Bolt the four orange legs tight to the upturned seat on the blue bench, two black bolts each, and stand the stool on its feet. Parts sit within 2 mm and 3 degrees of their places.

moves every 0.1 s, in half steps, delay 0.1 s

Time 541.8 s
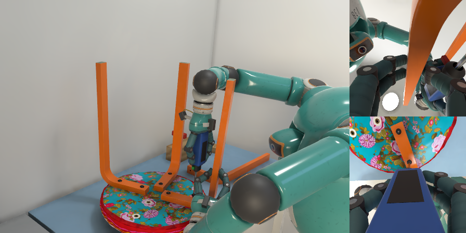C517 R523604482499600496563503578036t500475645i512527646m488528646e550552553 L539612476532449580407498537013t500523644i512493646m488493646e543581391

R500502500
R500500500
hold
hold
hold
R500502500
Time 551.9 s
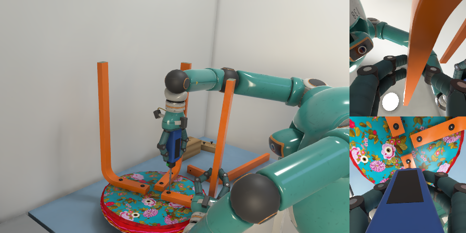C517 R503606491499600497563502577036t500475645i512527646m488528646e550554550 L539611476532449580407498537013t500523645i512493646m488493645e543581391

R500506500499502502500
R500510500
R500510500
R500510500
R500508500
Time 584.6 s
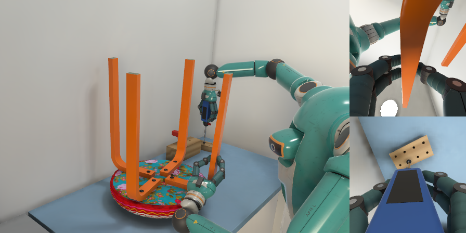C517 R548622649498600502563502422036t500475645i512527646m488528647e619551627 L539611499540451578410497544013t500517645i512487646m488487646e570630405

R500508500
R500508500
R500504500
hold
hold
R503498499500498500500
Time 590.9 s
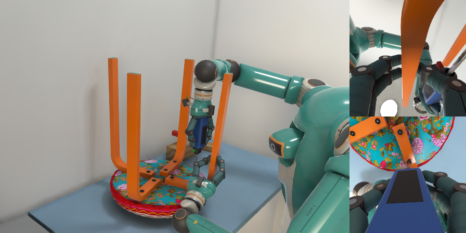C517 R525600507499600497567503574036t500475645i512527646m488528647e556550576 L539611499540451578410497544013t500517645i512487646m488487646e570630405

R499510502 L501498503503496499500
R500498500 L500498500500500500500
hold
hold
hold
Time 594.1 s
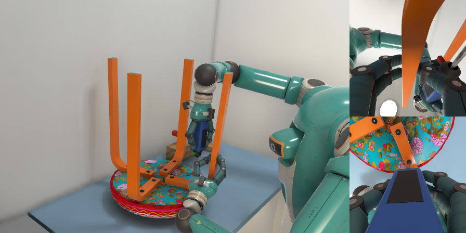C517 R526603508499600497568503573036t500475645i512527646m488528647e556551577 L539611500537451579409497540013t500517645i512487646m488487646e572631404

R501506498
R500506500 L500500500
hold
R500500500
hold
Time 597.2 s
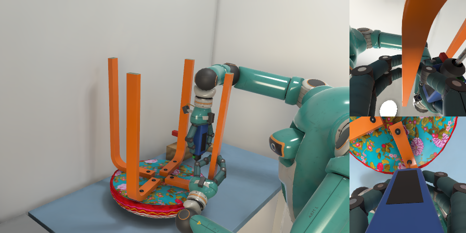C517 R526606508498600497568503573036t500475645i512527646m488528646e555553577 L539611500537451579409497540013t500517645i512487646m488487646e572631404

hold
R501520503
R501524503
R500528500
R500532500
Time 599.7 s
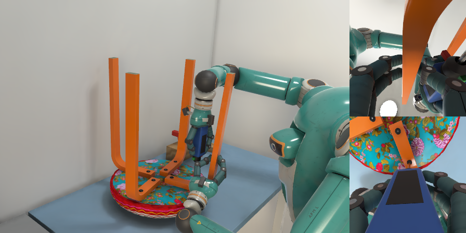C517 R526608508498600497568504573036t500475645i512527646m488528646e555554577 L540611500537451579409497541013t500517645i512487646m488487646e572631404

R501536503
hold
hold
hold
hold
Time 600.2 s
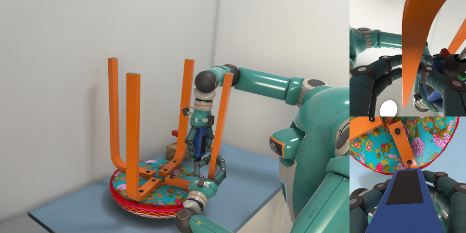C517 R526608508498600497568504573036t500475645i512527646m488528646e555554577 L539611500537451579409497540013t500517645i512487646m488487646e572631404

hold
hold
hold
R499534502
L501498503500500500500
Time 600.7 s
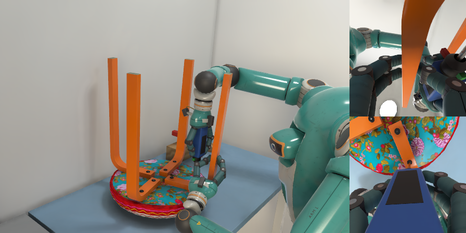C517 R526608508498600497568503574036t500475645i512527646m488528646e555554577 L539611500536451579408497540013t500517645i512487646m488487646e572631404

R501534503
hold
R500534504499506497500 Li500521490
hold
hold
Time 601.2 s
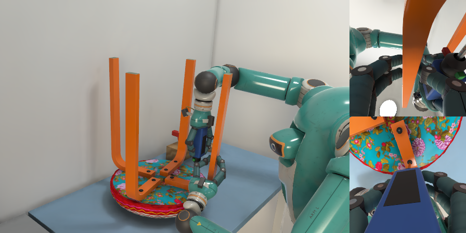C517 R526608507498600497565504576036t500475645i512526646m488529646e555555577 L539611499536451579408497540013t500517645i512487646m488488646e572631404

R502532505499506497500 L503498508
R502528505499502497500
R500522504499498497500
R500514504499494497500
R500502504499492497500
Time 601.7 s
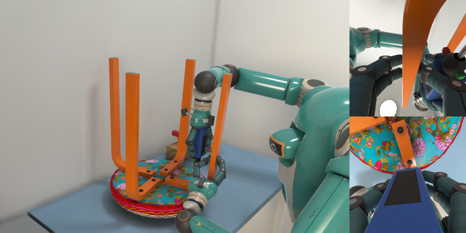C517 R526608507499600497562503578036t500475645i512527646m488529646e555555577 L539611499536451579408497540013t500517645i512487646m488487646e572631404

R500490504500492500500
R491476505500498500500
R479466509500504500500
R459474520501510498500
R442486530501514498500
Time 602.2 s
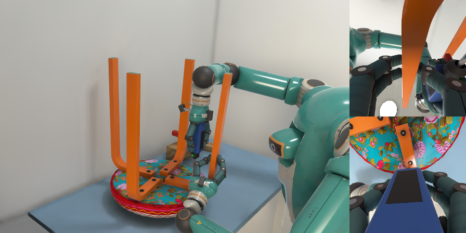C517 R523604509499600497558503581036t500475645i512527646m488528646e555552577 L539611500536451579408497540013t500517645i512487646m488487646e572631404

R433496535501514498500
R437502532501514498500
R453510524500512500500
R473516513500506500500
R489518506
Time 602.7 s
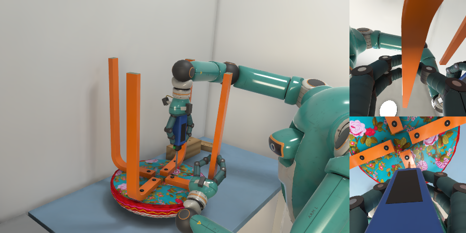C517 R508602517500600497568502574036t500475645i512527646m488528646e555552575 L539611500536451579408497540013t500517645i512487646m488487646e572631404

R497514501
hold
hold
hold
hold
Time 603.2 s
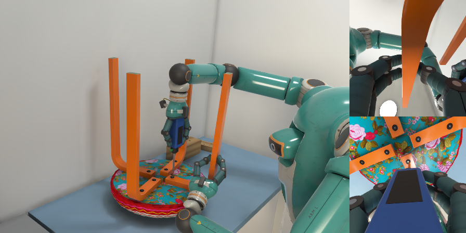C517 R506605518500600497568502573036t500475645i512527646m488528646e555553575 L539611500536451579408497540013t500517645i512487646m488487646e573631404

R502502501
R502504501
hold
hold
R500500500
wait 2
Lt500473486m500522489
R499498497499502502500
R499500497
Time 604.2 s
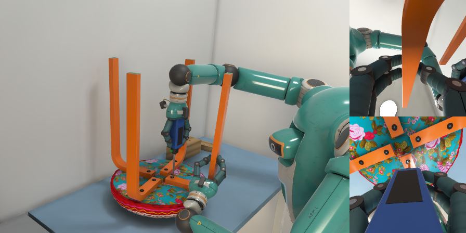C517 R506606518500600497568502573036t500475645i512527646m488528646e555554575 L539611500536451579408497540013t500517645i512487646m488487646e573631404

R499502497499502502500
R501506498
R501506498
R500508500
R500508500
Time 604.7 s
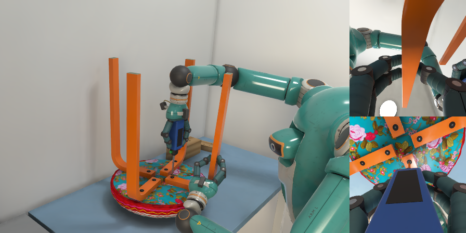C517 R506607517499600497569503572036t500475645i512527646m488528646e555554575 L539611500536451579408497540013t500517645i512487646m488487646e573631404

R500508500
R500508500
hold
hold
R500510500
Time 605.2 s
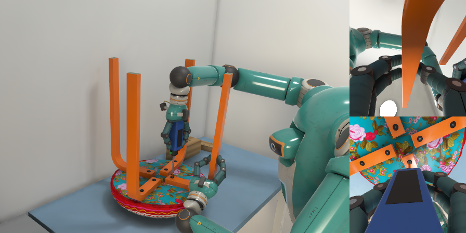C517 R506607517499600497569503572036t500475645i512527646m488528646e554555575 L539611500536451579408497540013t500517645i512487646m488487646e573631404

R500516500
R500522500
R499526502
R499530502
R499532502
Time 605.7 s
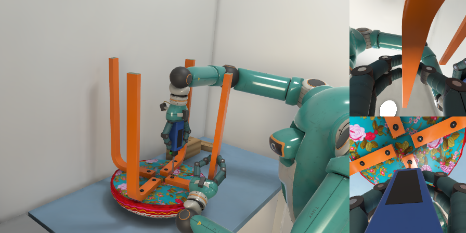C517 R506608517498600497569503572036t500475645i512527646m488529646e554555575 L539611500536451579408497540013t500517645i512487646m488487646e573631404

R499534502
hold
R502534501
hold
R499534502
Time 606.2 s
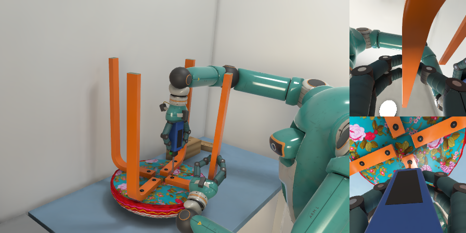C517 R506608517498600497569503572036t500475645i512527646m488529646e554555575 L539611500536451579408497540013t500517645i512487646m488487646e573631404

hold
hold
R501532503500500500500
hold
R501532503
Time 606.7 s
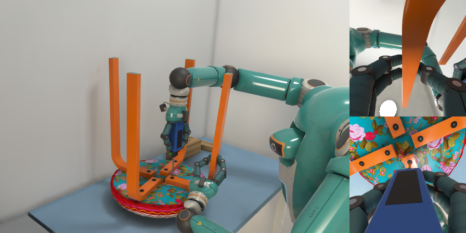C517 R506608517498600497569503573036t500475645i512527646m488529646e554555575 L539611500536451579408497540013t500517645i512487646m488487646e573631404

hold
hold
R498530504501506498500
R498528504501502498500
R500522504498498499500
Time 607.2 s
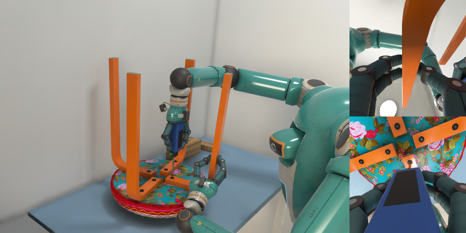C517 R506608517498600497566503575036t500475645i512527646m488529646e554555574 L539611500536451579408497540013t500517645i512487646m488487646e573631404

R500516504498492499500
R499506502500488500500
R501494503500488500500
R510478508500496500500
R520460515498506499500
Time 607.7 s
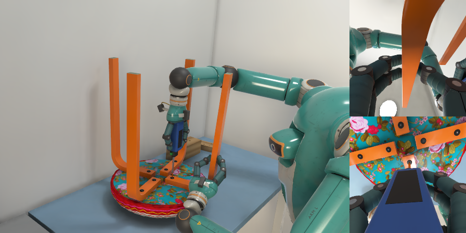C517 R506608517499600497557503582036t500475645i512527646m488528646e554555575 L539611500536451579408497540013t500517645i512487646m488487646e572631404

R539454525498518499500
R556456537498530499500
R572458550498538499500
R584462559497540497500
R591468568500538496500
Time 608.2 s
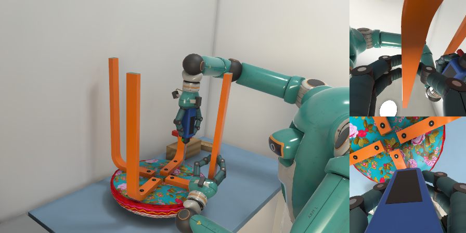C517 R518596525498600496572504570036t500475645i512527646m488528646e561549588 L539611500536451579408497540013t500517645i512487646m488487646e572631404

R590474575502532494500
R590480581504526491500
R591486584505522489500
R589488587505520489500
R582490589504520491500e597482563
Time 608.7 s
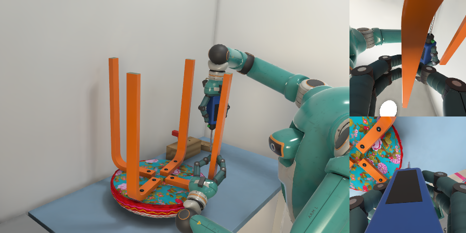C517 R543589545502600498589499546036t500475645i512527646m488528646e580544609 L539611500536451579408497540013t500517645i512487646m488487646e572631404

R563494592503524493500e598484552
R539500594505528493500e590494544
R504508599504536495500e574498531
R476514605503542499500
R454520609503546503500
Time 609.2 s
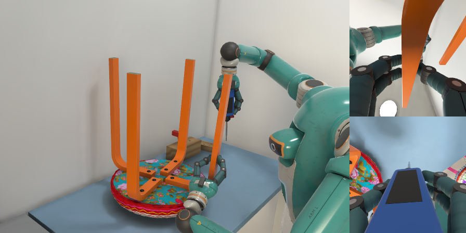C517 R557589570507600500597493522036t500475645i512527646m488528646e605541622 L539611500536451579408497540013t500517645i512487646m488487646e572631404

R445524609503548503500
R441522610502548505500
R441522610504548506500
R441524610504550506500
R440524607504550506500
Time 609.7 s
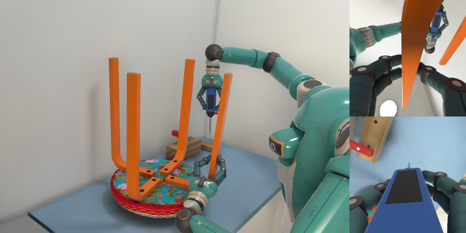C517 R543595601504600499597496477036t500475645i512527646m488528646e611544624 L539611500536451579408497540013t500517645i512487646m488487646e573631404

R441524603504548506500
R447524595504544506500
R457528577503536503500
R469530554503526503500
R479530530503514503500
